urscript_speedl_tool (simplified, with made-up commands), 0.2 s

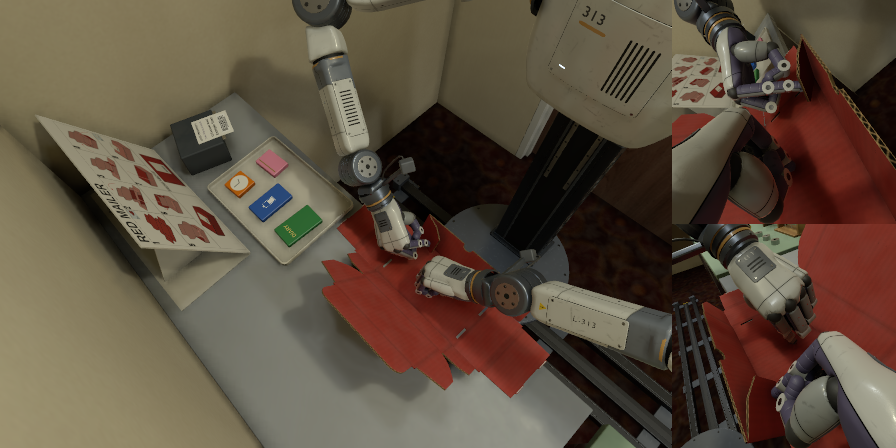R 124 874 408, 68 74 0, -9 8 -99, 0, tips 21 43 81, 18 44 123, 6 43 74, -10 40 66, -22 39 60. L 130 889 312, -27 96 -7, 70 15 -70, 0, tips 21 -44 81, 17 -48 124, 6 -43 75, -10 -40 67, -22 -39 60. Base. Camera 1725, -7 88 47, 100 8 0

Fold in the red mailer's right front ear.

right: speedl(in_tool([-0.061, -0.019, -0.086, -0.87, -0.10, 0.20]), a=5)
right: rq_move(255)
right: set_thumb([0.000, 0.000, 0.000])
right: set_index([-0.001, 0.007, 0.006])
right: set_middle([0.000, 0.000, 0.000])
right: set_ring([0.000, 0.000, 0.000])
right: set_little([0.000, 0.000, 0.000])
left: speedl(in_tool([0.000, 0.000, 0.000, 0.00, 0.00, 0.00]), a=5)
left: rq_move(255)
left: set_thumb([0.000, 0.000, 0.000])
left: set_index([0.000, 0.000, 0.000])
left: set_middle([0.000, 0.000, 0.000])
left: set_ring([0.000, 0.000, 0.000])
left: set_little([0.000, 0.000, 0.000])
set_base([0.000, 0.000, 0.00])
